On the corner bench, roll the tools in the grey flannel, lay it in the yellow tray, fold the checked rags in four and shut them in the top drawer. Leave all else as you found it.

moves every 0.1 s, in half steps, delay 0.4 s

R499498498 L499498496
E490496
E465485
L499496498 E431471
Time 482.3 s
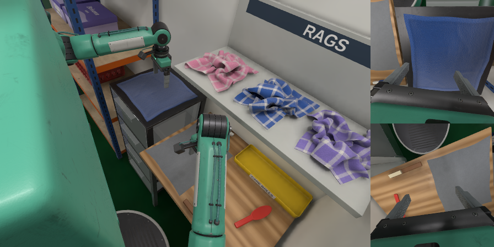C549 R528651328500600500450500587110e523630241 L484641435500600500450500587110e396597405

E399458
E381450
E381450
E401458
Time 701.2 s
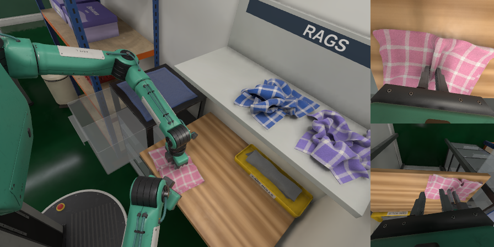C549 R503667310524590535417500556034e479644203 L508692349500600500553500415013e448613416

hold
L497494501501498503496
L497482501
L497466501500500500500
L497454501
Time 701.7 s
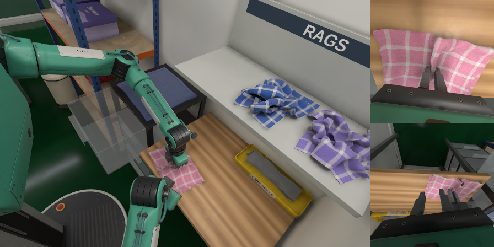C549 R503667310524590535417500556034e479644203 L508692349501600500553500415011e448613417

L497450501
L497452501e507472505
L498462499
L498472499
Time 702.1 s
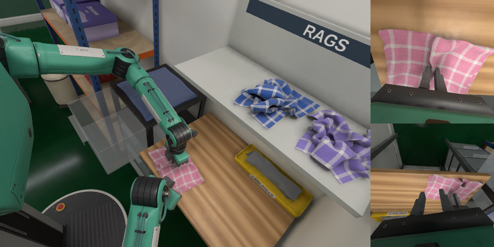C549 R503667310524590535417500556034e479644203 L508687350500600500553500415010e448611417

L498486499
hold
L497498501
hold
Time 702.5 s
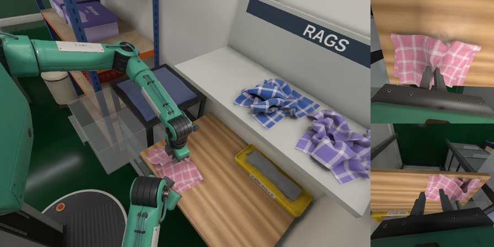C549 R503667310524590535417500556034e479644203 L508679350500600500553500415010e449606419

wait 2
L497508501
L497520501
L498532499
L498536499
L497540501
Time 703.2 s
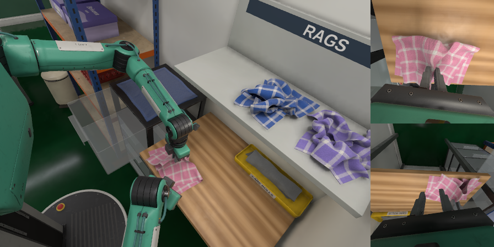C549 R503667310524590535417500556034e479644203 L508678350500600500553500415010e449605419

L497538501
L497530501
L497522501500500500516
L497510501
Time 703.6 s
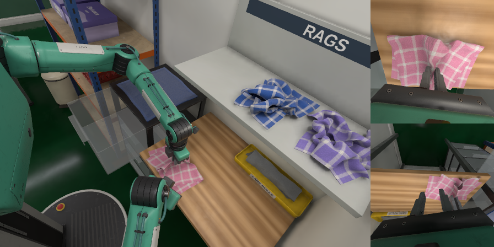C549 R503667310524590535417500556034e479644203 L508684349500600500553500415010e449608418

hold
hold
hold
hold
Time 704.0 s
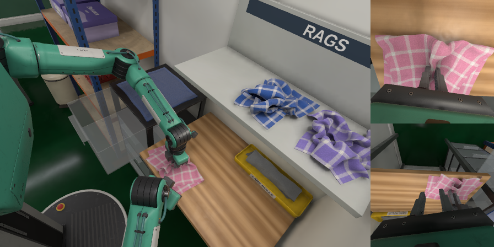C549 R503667310524590535417500556034e479644203 L508690350500600500553500415023e448612417

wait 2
L496498498
L487498494
L481500489
L484506493
L493510497
L497508501
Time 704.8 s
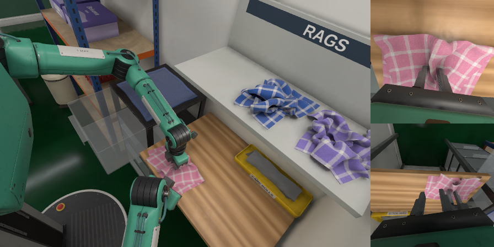C549 R503667310524590535417500556034e479644203 L508691349500600500553500415026e448612417

hold
hold
L497506501500500500490
hold
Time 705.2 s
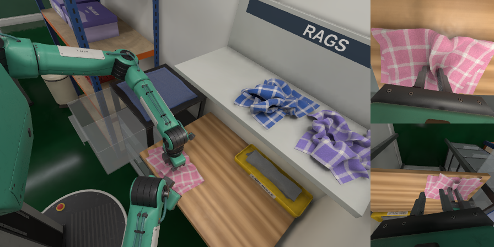C549 R503667310524590535417500556034e479644203 L505692348500600500553500415026e448613417

hold
hold
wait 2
L497506501502500501497
L497506501502500501492
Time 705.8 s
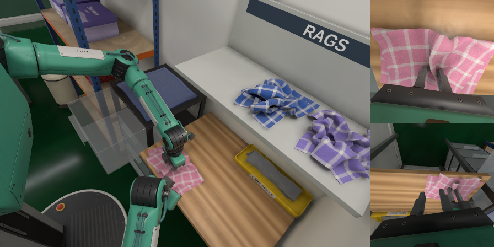C549 R503667310524590535417500556034e479644203 L505692348500600500553500415026e447613417

L495506502500500500493
hold
hold
hold
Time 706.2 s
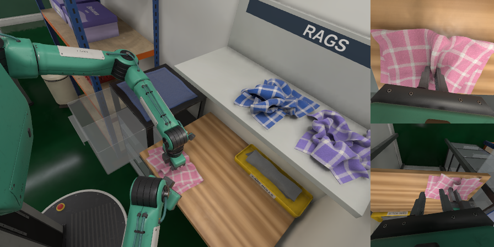C549 R503667310524590535417500556034e479644203 L505692348500600500553500415008e448613417

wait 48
L497496503
L496484500
L498468499500500500495
L496458498e507474505
L496454500
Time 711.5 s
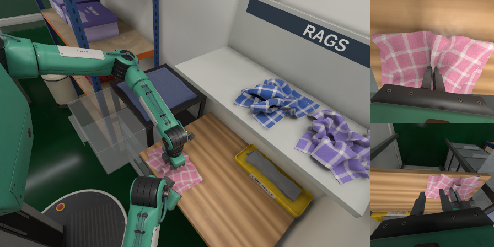C549 R503667310524590535417500556034e479644203 L505692348500600500553500415006e447613417

L496454500
L498454499
L498456499
L496464498
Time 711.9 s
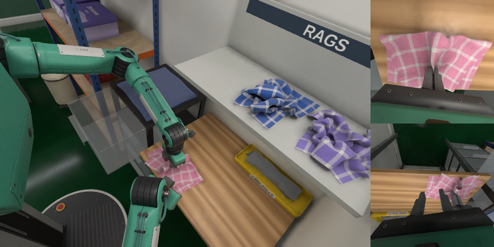C549 R503667310524590535417500556034e479644203 L505686348500600500553500415003e448610418

L498474499
L497486501
hold
hold
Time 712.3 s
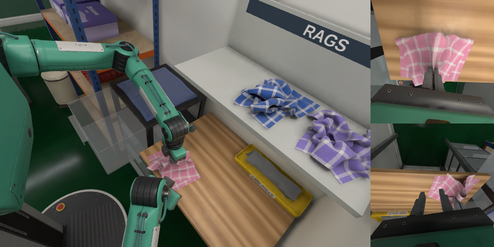C549 R503667310524590535417500556034e479644203 L505677348500600500553500415003e448605420

hold
hold
hold
L496486500
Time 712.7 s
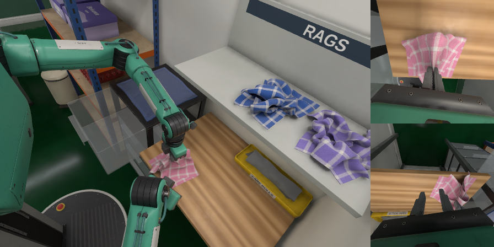C549 R503667310524590535417500556034e479644203 L505674348500600500553500415003e448604420

L494472499
L492456499
L487448499
L484446497
L479450497
L476452496
L469454495
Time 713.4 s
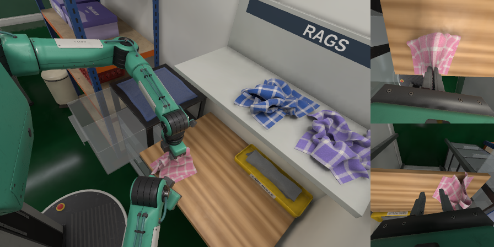C549 R503667310524590535417500556034e479644203 L504669347500600500553500415003e448601421

L465456496e499472508
L465456496e495474511
L471466496
L480476496
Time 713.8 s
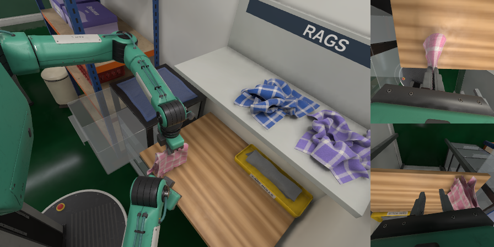C549 R503667310524590535417500556034e479644203 L500659347500600500553500415003e448597423

L490488498
hold
hold
hold
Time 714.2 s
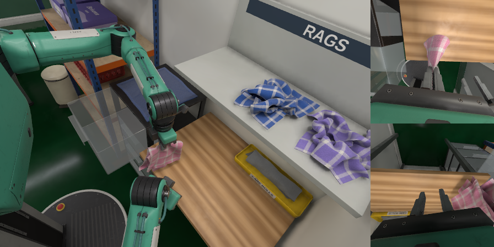C549 R503667310524590535417500556034e479644202 L494650346500600500553500415003e447592426

L496498500
hold
hold
hold
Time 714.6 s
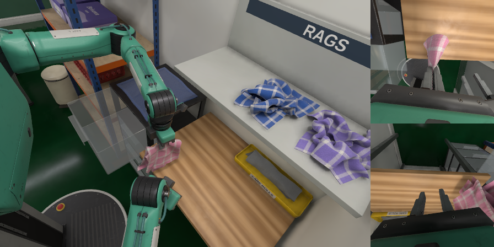C549 R503667310524590535417500556034e479644202 L493649345500600500553500415003e447591426

hold
hold
hold
hold
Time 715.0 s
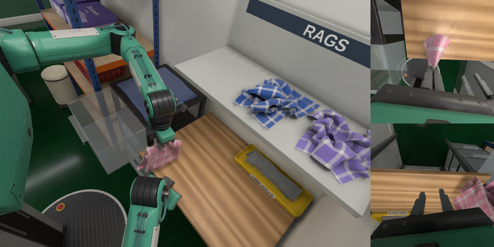C549 R503667310524590535417500556034e479644202 L492649345500600500553500415003e447591426

hold
hold
hold
hold
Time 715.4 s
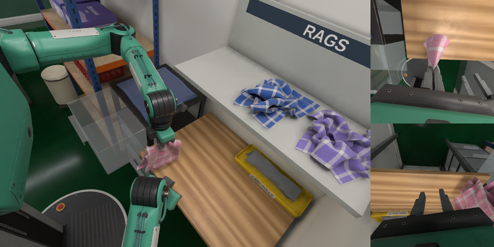C549 R503667310524590535417500556034e479644202 L492649345500600500553500415003e447591426

hold
R497494501 L497494501
R497482501e505484502 L497484501e503486499
R498468499e504468502 L497468501e503470499
R498454499e504456502 L498454499e503458497
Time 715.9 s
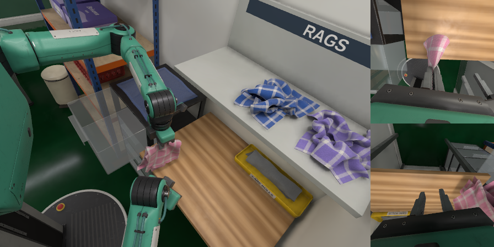C549 R503667310524590535417500556034e479644202 L492649345500600500553500415003e447591426

R497444501e505454504 L498444499e503454499
R497444501e505454504 L497446501e501452498
R497452501e501456503 L497454501e501456498
R498456499e501456503 L497456501e501458498
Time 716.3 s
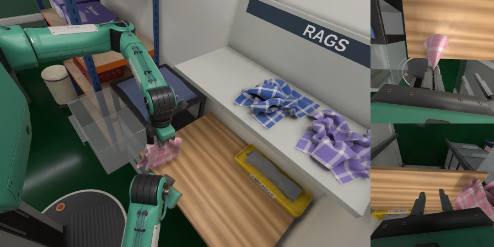C549 R503664310524590535417500556034e480641202 L493646345500600500553500415003e447588426

R498458499e501458503 L497456501e501460498
R498458499e501460503 L497458501e501460498
R497460501e501460503 L497460501e501462498
R497458501e501460503 L497458501e501460498
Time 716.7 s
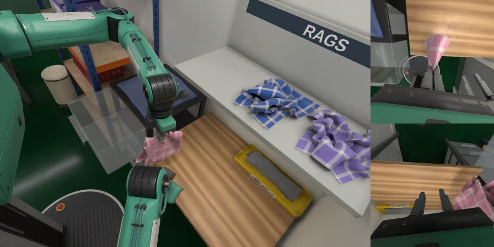C549 R503653310524590535417500556034e480631203 L492635345500600500553500415003e447578426

R497462501e499460502 L497462501e501462498
R497474501e496466500 L498474499e502470496
hold
hold
